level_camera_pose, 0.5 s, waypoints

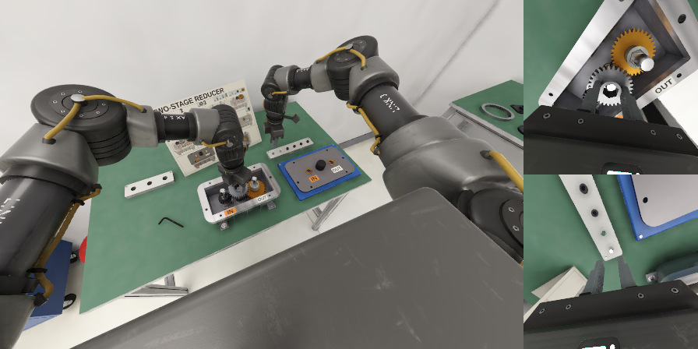R 53 578 574, 0 100 -1, 24 -1 -97, 25. L -89 564 336, 0 100 0, 81 0 -58, 36. Base. Camera 668, 0 82 57, 100 0 0
R513645394500600499524499403025 L478641334500600500581500442036 B500500500

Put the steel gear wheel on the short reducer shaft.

R513644393 L478643334500600500581500442000
